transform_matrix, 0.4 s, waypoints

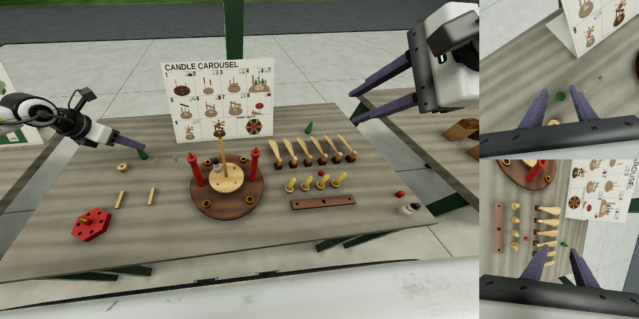R 436 -307 294, 55 6 -83, 83 -2 55, 50. L 585 332 80, 44 -24 -87, -49 -87 0, 51. Base. Head -6 52. Camera 145 -7 499, 62 -6 -78, -10 -100 0
right matrix: -0.016 0.833 0.553 0.436 0.998 -0.019 0.058 -0.307 0.059 0.553 -0.831 0.294; gripper: 0.050
left matrix: 0.755 -0.489 0.437 0.585 -0.425 -0.872 -0.242 0.332 0.500 -0.003 -0.866 0.080; gripper: 0.051
base: 0.000 0.000 0.000
head: -0.098 0.900

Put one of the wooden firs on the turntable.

right matrix: -0.016 0.833 0.553 0.436 0.998 -0.019 0.058 -0.306 0.059 0.553 -0.831 0.293
left matrix: 0.756 -0.489 0.435 0.585 -0.425 -0.872 -0.243 0.333 0.498 -0.001 -0.867 0.029
